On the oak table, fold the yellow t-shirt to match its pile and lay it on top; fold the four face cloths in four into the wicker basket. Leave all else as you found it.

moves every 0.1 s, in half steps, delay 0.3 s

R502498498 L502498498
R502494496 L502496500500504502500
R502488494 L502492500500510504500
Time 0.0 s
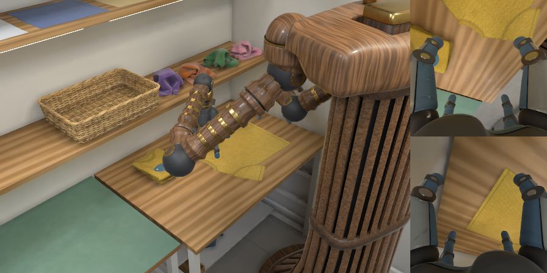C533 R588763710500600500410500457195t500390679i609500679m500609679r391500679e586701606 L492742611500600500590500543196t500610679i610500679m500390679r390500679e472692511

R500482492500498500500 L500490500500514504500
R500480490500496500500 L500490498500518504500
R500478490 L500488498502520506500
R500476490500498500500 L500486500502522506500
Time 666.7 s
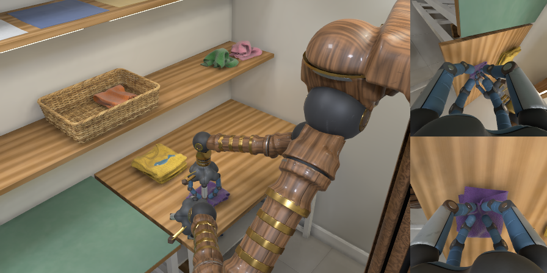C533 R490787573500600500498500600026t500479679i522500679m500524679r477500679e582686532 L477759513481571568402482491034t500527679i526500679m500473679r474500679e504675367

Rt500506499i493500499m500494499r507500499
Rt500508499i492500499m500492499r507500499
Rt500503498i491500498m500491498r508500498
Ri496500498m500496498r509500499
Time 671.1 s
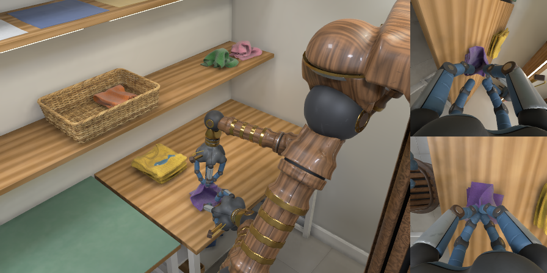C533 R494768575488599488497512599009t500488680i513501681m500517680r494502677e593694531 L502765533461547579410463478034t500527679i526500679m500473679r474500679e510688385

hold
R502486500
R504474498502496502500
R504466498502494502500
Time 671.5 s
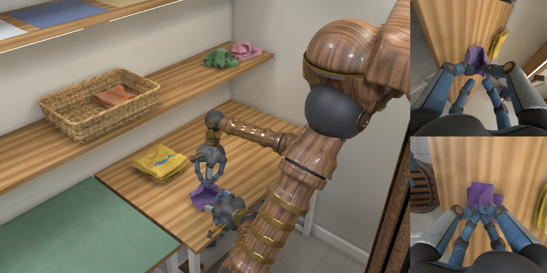C533 R494768575488598488497512599009t500488680i513501681m500517680r494502677e593694531 L502765533461547579410463478034t500527679i526500679m500473679r474500679e510688385

R504464498502494502500
R502458500504494502500
R502456500504492502500
R502452498504492504500
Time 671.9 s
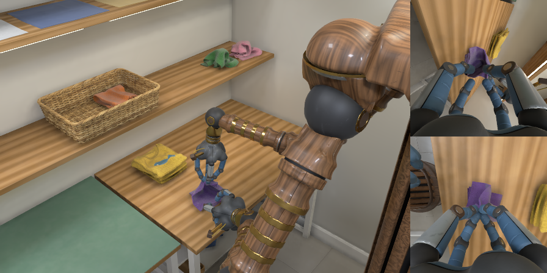C533 R494763574487599488495511599009t500488680i513501681m500517680r494501677e594694530 L502765533461547579410463478034t500527679i526500679m500473679r474500679e510688385

R504450498506492504500
R506448498506490502500
R504446498506490504500
R504446498508490504500
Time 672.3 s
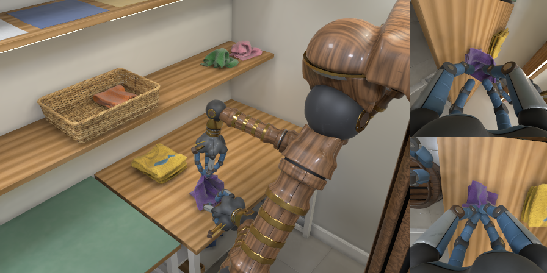C533 R494754574485599491489508599009t500488680i513501681m500517680r494501677e595695529 L502765533461547579410463478034t500527679i526500679m500473679r474500679e510688385

R506448498508488504500
R506448498508488504500
R508448498508490504500
R508450498510490504500
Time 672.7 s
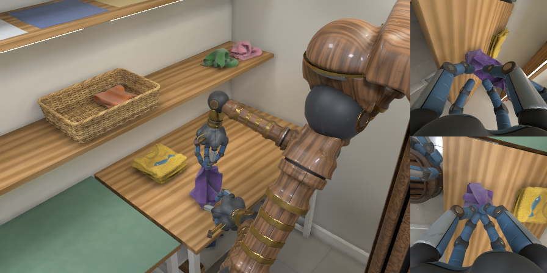C533 R494742574483598495482501598009t500488680i513501681m500517680r494501677e596696529 L502765533461547579410463478034t500527679i526500679m500473679r474500679e510688385

R508454496510488504500
R508456496510488504500
R508458498510490504500
R508462498510490504500
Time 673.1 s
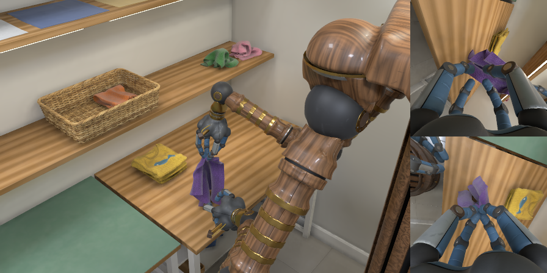C533 R495731574480598501474494596009t500488680i513501681m499517680r494501677e597696528 L502765533461547579410463478034t500527679i526500679m500473679r474500679e510688385

R508464498510490506500
R508468498508492506500
R508470498508492504500
R506474498508494502500
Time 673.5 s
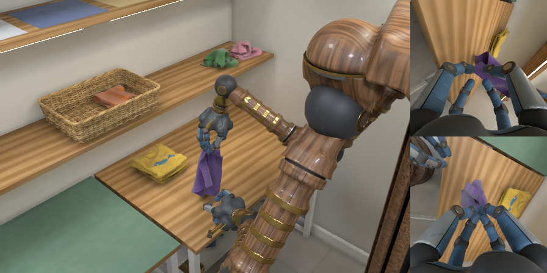C533 R496722573476597507466485593009t500488680i513501681m499516680r494501677e599697528 L502765533461547579410463478034t500527679i526500679m500473679r474500679e510688385

R506478498506494502500
R504486498504496502500
hold
hold
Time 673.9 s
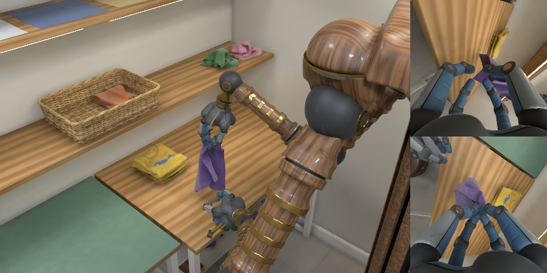C533 R497715573473596511461478590008t500488680i513501681m499516680r494501677e600698527 L502765533461547579410463478034t500527679i526500679m500473679r474500679e510688385

R504500500
hold
hold
hold
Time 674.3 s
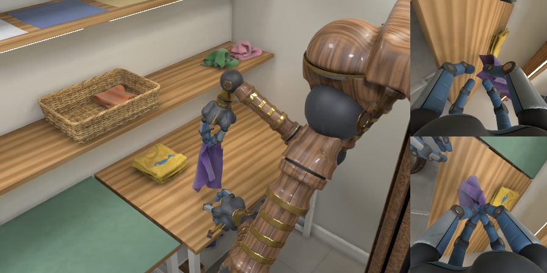C533 R497714573472595513460476588008t500488680i513501681m499516680r494501677e600698527 L502765533461547579410463478034t500527679i526500679m500473679r474500679e510688385

hold
hold
hold
hold
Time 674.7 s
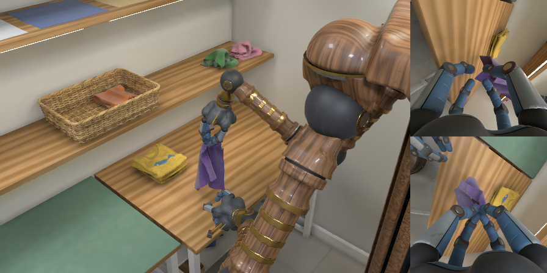C533 R498714573472595513460476588008t500488680i513501681m499516680r494501677e601698527 L502765533461547579410463478034t500527679i526500679m500473679r474500679e510688385

hold
hold
hold
hold
